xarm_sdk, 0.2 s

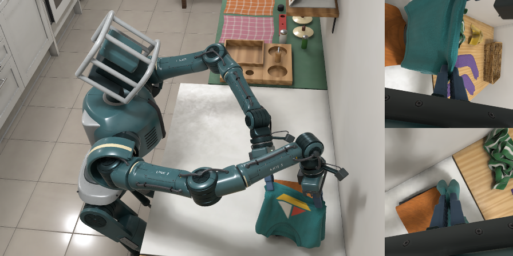R 656 -277 1050, 24 -17 -96, -32 -94 9, 7. L 519 -224 1048, 21 -72 -67, -30 -69 65, 7. Base. Camera 404 -1111 2177, -9 70 -70, 100 8 -5
right.set_servo_cartesian([656.3, -277.5, 1049.5, 174.6, -16.4, -17.2])
right.set_gripper_position(54)
left.set_servo_cartesian([518.7, -223.6, 1048.0, 135.6, -21.3, -4.1])
left.set_gripper_position(50)
base.move(0.0, 0.0, 0.0)

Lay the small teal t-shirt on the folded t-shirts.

right.set_servo_cartesian([663.9, -281.7, 1046.5, 172.5, -16.8, -11.7])
right.set_gripper_position(41)
left.set_servo_cartesian([521.8, -240.4, 1044.6, 131.5, -17.7, 1.3])
left.set_gripper_position(31)
base.move(0.0, -0.2, 0.0)
